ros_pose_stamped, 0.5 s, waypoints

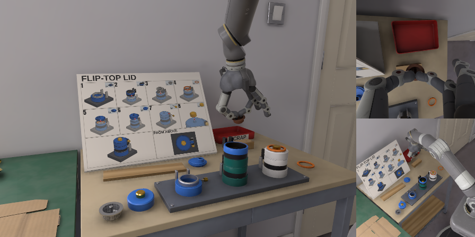R 717 -295 118, 14 -27 -95, -27 -94 23, 0, tips 0 -13 158, 30 97 176, 0 9 161, -30 95 176. Base. Camera 93 319 303, 84 -50 -22, -51 -86 0
pose: {position: {x: 0.7165, y: -0.2950, z: 0.1177}, orientation: {x: 0.979, y: -0.127, z: 0.090, w: 0.127}}
gripper: {position: 0.0000}
thumb: {thumb_x: 0.0000, thumb_y: -0.0132, thumb_z: 0.1583}
index: {index_x: 0.0303, index_y: 0.0971, index_z: 0.1757}
middle: {middle_x: 0.0000, middle_y: 0.0093, middle_z: 0.1606}
ring: {ring_x: -0.0303, ring_y: 0.0945, ring_z: 0.1762}
base: {forward: 0.0000, left: 0.0000, turn_left: 0.000}

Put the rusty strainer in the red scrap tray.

pose: {position: {x: 0.7981, y: -0.3763, z: 0.0825}, orientation: {x: 0.975, y: -0.015, z: 0.154, w: 0.160}}
thumb: {thumb_x: 0.0000, thumb_y: -0.0069, thumb_z: 0.1543}
index: {index_x: 0.0303, index_y: 0.0967, index_z: 0.1759}
middle: {middle_x: 0.0000, middle_y: -0.0005, middle_z: 0.1549}
ring: {ring_x: -0.0303, ring_y: 0.0946, ring_z: 0.1761}
base: {forward: 0.0002, left: 0.0000, turn_left: 0.000}
